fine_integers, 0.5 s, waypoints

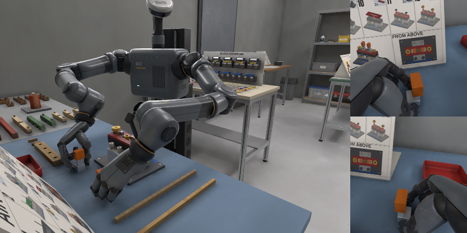R 651 68 18, 16 47 -87, 89 -46 -8, 13, tips 17 26 123, 25 67 125, 6 44 75, -13 40 66. L 710 241 17, -13 -49 -86, -99 9 10, 13, tips 17 -26 123, 25 -67 125, 6 -44 75, -13 -41 66. Base. Camera 1068 626 375, -85 -44 -30, -46 89 0
65136,6810,1808,-23645,-14044,-5625,1330,1714,2587,12350,2536,6730,12476,560,4403,7506,-1311,4024,6642,70966,24124,1750,18212,-19488,3840,1313,1668,-2576,12331,2533,-6701,12486,560,-4377,7487,-1314,-4057,6636,0,0,0

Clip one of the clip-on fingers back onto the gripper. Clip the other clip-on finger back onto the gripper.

65148,6787,1812,-23619,-14056,-5751,0,1805,3999,12074,2414,5211,12111,560,4403,7206,-1311,4024,6442,71047,24167,1748,18185,-19478,3910,0,1763,-4002,11955,2403,-5098,12030,560,-4378,7287,-1314,-4057,6436,-43,0,-2
